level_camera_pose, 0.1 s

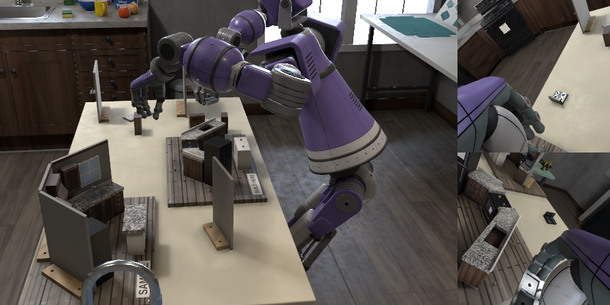R -64 682 1807, -3 100 0, -70 -2 -71, 56, tips 15 10 124, 24 81 125, 7 81 126, -10 40 57. L -202 544 1329, 0 100 0, 85 0 -52, 15, tips 15 -32 124, 24 -62 126, 7 -62 125, -10 -40 66. Base. Camera 831, 0 44 90, 100 -1 0
R484670702497600500430498429056t500500500i500500500m500500500r500500500 L449636582500600500585500448015t500500500i500500500m500500500r500500500 B500500500

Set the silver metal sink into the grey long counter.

R483669686497600500435498424041t501512499i500494500m500494499 L449636582500600501585500448015m500501500
